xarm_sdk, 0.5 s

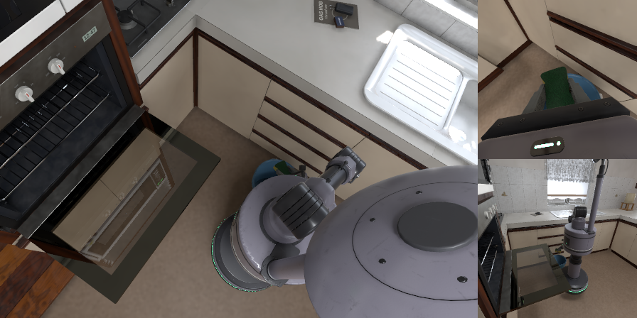R 90 -375 469, 54 -39 -74, -59 -81 -1, 51. Camera 163 286 1939, 9 -37 -93, -84 -53 13
arm.set_servo_cartesian([89.9, -374.9, 468.6, -179.6, -42.0, -36.4])
arm.set_gripper_position(396)

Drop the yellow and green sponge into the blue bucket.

arm.set_servo_cartesian([89.5, -375.0, 422.6, -179.6, -42.0, -36.4])
arm.set_gripper_position(382)
